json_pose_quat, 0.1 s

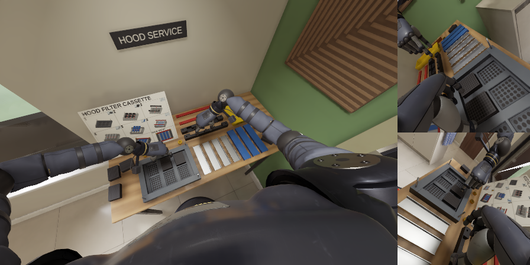R 476 -170 138, 0 0 -100, -7 100 0, 42, tips 15 8 124, 15 86 125, 6 44 74, -10 40 66, -22 39 60. L 416 77 80, 0 0 -100, -5 100 0, 41, tips 15 -8 125, 15 -85 126, 6 -44 73, -10 -40 63, -21 -39 58. Base. Head -18 58. Camera 115 -21 748, 50 -16 -85, -31 -95 0
{"right": {"position": [0.476, -0.170, 0.138], "rotation": [0.002, -0.037, 0.999, -0.001], "gripper": 0.042, "thumb": [0.015, 0.008, 0.124], "index": [0.015, 0.086, 0.125], "middle": [0.006, 0.044, 0.074], "ring": [-0.010, 0.040, 0.066], "little": [-0.022, 0.039, 0.060]}, "left": {"position": [0.416, 0.077, 0.080], "rotation": [0.001, -0.025, 1.000, 0.000], "gripper": 0.041, "thumb": [0.015, -0.008, 0.125], "index": [0.015, -0.085, 0.126], "middle": [0.006, -0.044, 0.073], "ring": [-0.010, -0.040, 0.063], "little": [-0.021, -0.039, 0.058]}, "base": [0.000, 0.000, 0.000], "head": [-0.315, 1.013]}

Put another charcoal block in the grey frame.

{"right": {"gripper": 0.041, "index": [0.015, 0.085, 0.125], "middle": [0.006, 0.044, 0.075], "ring": [-0.010, 0.041, 0.066], "little": [-0.021, 0.039, 0.060]}, "left": {"position": [0.436, 0.081, 0.088], "rotation": [-0.001, 0.040, 0.999, 0.001], "gripper": 0.042, "thumb": [0.015, -0.009, 0.125], "index": [0.015, -0.086, 0.126], "middle": [0.006, -0.043, 0.074], "ring": [-0.010, -0.040, 0.065], "little": [-0.021, -0.039, 0.060]}, "head": [-0.318, 1.011]}
